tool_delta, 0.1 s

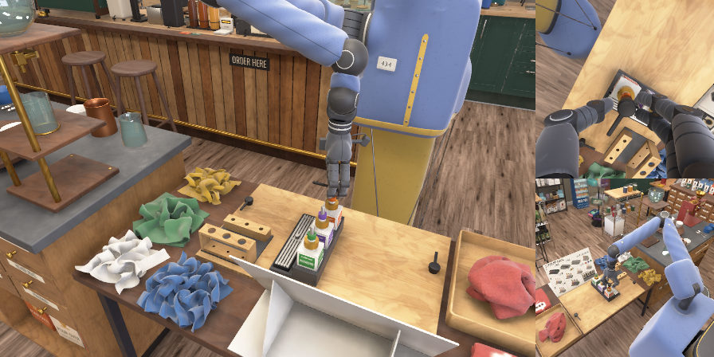R 181 615 870, -1 100 -2, 3 -2 -100, 36, tips 0 -30 176, 15 29 178, -15 29 178. Base. Camera 803, -1 56 83, 100 1 0

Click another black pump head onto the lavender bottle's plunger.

R499500482500500499501t500500500i500501500m500500500 B500500500
